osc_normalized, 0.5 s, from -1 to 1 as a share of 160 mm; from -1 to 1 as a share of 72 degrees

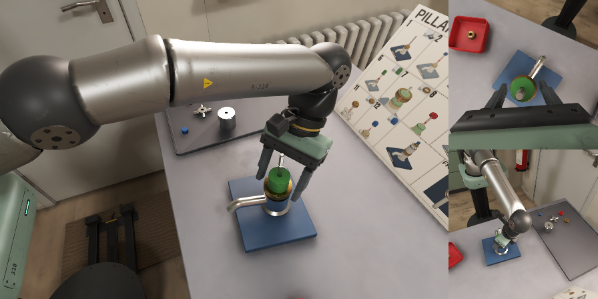R 675 -57 99, -37 -23 -90, -53 85 0, 69. Base. Camera 527 -292 530, 13 63 -76, 95 -31 -9

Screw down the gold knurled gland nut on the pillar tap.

[-0.005, -0.005, -0.002, -0.002, -0.003, 0.773, -0.26, 0.000, 0.000, 0.000]
